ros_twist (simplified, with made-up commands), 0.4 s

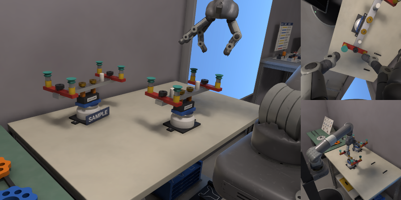R 408 -217 303, 3 1 -100, 94 34 3, 61, tips 0 -43 175, 30 125 157, 0 41 178, -30 124 157. Base. Camera -74 634 428, 64 -68 -34, -71 -70 6

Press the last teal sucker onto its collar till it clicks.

twist: {linear: {x: -0.042, y: 0.023, z: 0.048}, angular: {x: -0.02, y: 0.04, z: 0.00}}
gripper: {position: 0.061}
thumb: {thumb_x: 0.000, thumb_y: 0.000, thumb_z: 0.000}
index: {index_x: 0.000, index_y: 0.000, index_z: 0.000}
middle: {middle_x: 0.000, middle_y: 0.000, middle_z: 0.000}
ring: {ring_x: 0.000, ring_y: 0.000, ring_z: 0.000}
cmd_vel: {linear: {x: 0.000, y: 0.000}, angular: {z: 0.000}}
